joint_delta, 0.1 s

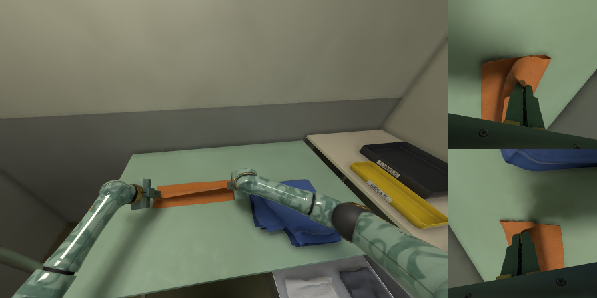R joints 51 26 -68 86 46 -73 -10, 573 -117 850, 55 10 -83, -83 1 -55, 2. L joints 29 25 -22 84 60 -72 -59, 582 230 853, 52 -30 -80, 84 1 55, 2. Torso joints 378. Base. Head -8 38. Camera 138 -12 1427, 78 -11 -62, -14 -99 0

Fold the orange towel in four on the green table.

R490503498509482501510501 L486503500511490512498502 B500500500
